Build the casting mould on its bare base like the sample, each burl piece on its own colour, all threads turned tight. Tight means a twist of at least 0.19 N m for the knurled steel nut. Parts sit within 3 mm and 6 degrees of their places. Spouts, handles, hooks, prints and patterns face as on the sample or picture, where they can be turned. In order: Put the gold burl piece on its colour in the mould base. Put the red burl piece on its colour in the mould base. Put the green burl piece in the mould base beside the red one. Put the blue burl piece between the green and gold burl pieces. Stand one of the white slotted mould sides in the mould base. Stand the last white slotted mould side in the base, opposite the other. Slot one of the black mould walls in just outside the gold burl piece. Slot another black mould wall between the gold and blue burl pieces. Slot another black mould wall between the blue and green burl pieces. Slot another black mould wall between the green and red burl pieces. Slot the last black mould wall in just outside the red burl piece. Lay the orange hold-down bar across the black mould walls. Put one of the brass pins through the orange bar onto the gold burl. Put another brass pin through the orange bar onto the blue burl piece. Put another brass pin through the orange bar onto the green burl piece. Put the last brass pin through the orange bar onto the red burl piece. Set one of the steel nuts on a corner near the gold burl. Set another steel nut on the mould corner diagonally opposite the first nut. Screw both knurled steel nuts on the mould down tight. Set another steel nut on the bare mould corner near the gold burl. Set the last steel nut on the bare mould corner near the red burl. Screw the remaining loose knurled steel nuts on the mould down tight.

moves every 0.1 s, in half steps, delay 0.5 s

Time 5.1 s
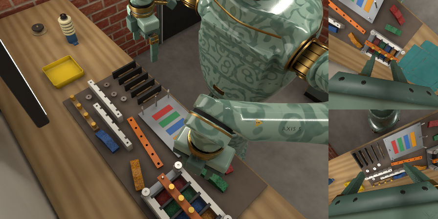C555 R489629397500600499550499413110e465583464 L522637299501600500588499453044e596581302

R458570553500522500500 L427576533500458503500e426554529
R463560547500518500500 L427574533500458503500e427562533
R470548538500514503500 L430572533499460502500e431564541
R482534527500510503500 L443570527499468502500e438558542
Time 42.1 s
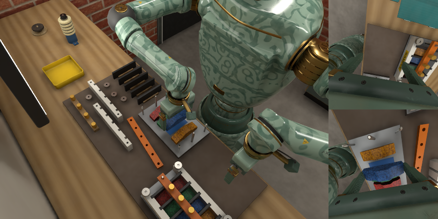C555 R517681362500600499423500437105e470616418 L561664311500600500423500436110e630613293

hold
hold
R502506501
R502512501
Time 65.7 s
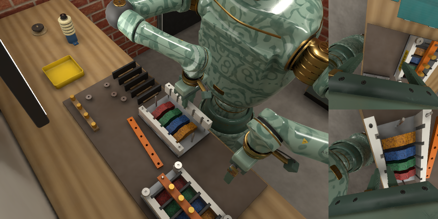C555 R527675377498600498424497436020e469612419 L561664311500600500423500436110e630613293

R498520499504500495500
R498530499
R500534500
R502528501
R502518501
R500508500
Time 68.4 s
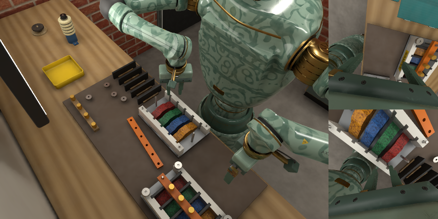C555 R513675390500600498400500502032e459618440 L561664311500600500423500436110e630613293

R486520517502524501500
R496516505
hold
hold
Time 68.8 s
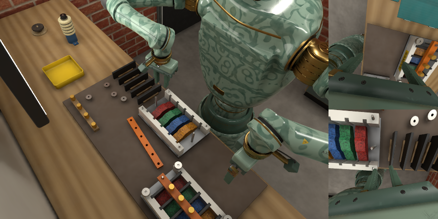C555 R501675402500600499420501560032e457622460 L561664311500600500423500436110e630613293

R502498501
hold
R500504503500500500490
R499512502
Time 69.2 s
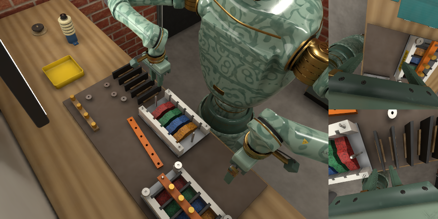C555 R497680406500600499435501576032e457624468 L561664311500600500423500436110e630613293

R500522500
R500532500
R500532500
R502526501
R502516501
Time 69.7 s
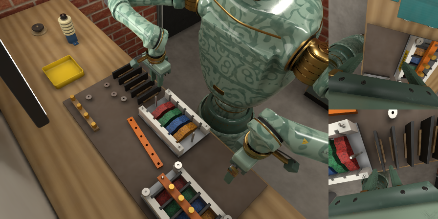C555 R497680406500600499434501576027e457625468 L561664311500600500423500436110e630613293

hold
hold
hold
R500500500500500500478
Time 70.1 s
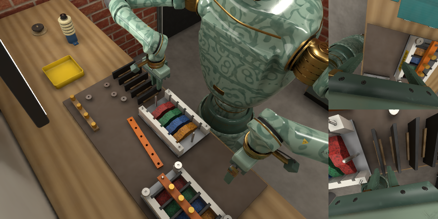C555 R497686406500600499434501576022e458628468 L561664311500600500423500436110e630613293

hold
hold
hold
R500492500
R500482500
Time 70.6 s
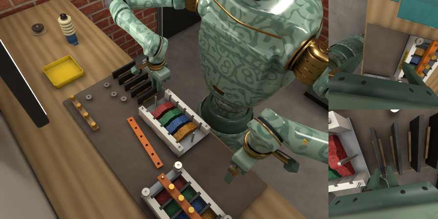C555 R497688406500600499434501576022e458629468 L561664311500600500423500436110e630613293

R502466501
R502448501
R501432498
R504424495
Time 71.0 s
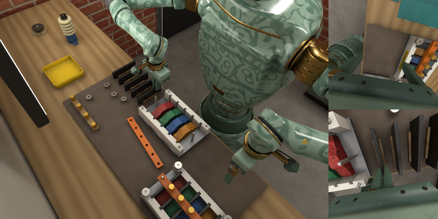C555 R497688406500600499435501576007e458629468 L561664311500600500423500436110e630613293

R517432480
R536448454
R551468431500502500500
R560484417 L501500498
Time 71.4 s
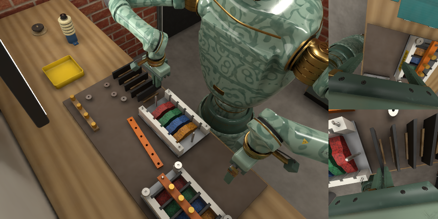C555 R497681406500600499435501576007e457626468 L561664311500600500423500436110e630613293

R565492414
R565494414
R565496411
R565496411
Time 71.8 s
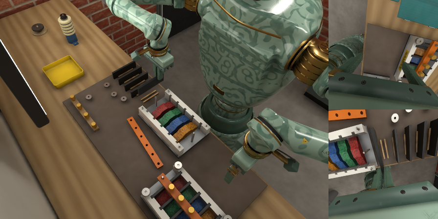C555 R501667402500600499434500575007e457619459 L561664311500600500423500436110e630613293

R565496411497502500500
R564496412
R556506424
R544524443
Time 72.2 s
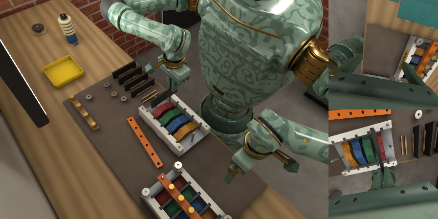C555 R514665384500600500435500576007e462618434 L561664311500600500423500436110e630613293

R527534462
R510534482
R502524494
R500516500
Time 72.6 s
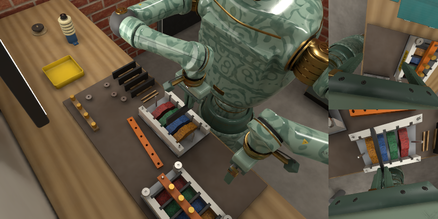C555 R528664365500600500436500577007e474617413 L561664311500600500423500436110e630613293

hold
R499502502
hold
hold
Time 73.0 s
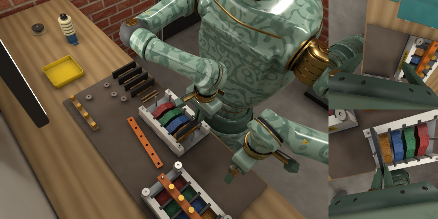C555 R535670356501600500436501577007e480620405 L561664311500600500423500436110e630613293

hold
R502504501
R503510503502500501500
R502514501
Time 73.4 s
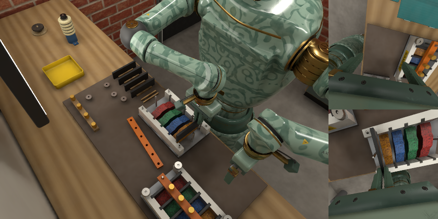C555 R535672356501600499436501577007e480621405 L561664311500600500423500436110e630613293

R502518501
R502526501
R502532501
R500532500
R500530500
